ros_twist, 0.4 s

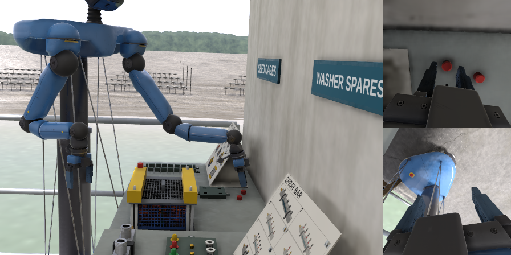R 165 -216 912, 0 0 -100, 0 -100 0, 94. L 661 346 875, 23 11 -97, 43 -90 0, 40. Base. Camera 1471 -1359 1459, -54 82 -17, 83 55 4

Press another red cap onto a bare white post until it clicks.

right_twist: {linear: {x: 0.000, y: 0.000, z: 0.000}, angular: {x: 0.00, y: 0.00, z: 0.00}}
right_gripper: {position: 0.094}
left_twist: {linear: {x: -0.002, y: -0.001, z: -0.085}, angular: {x: 0.00, y: 0.00, z: 0.00}}
left_gripper: {position: 0.040}
cmd_vel: {linear: {x: 0.000, y: 0.000}, angular: {z: 0.000}}
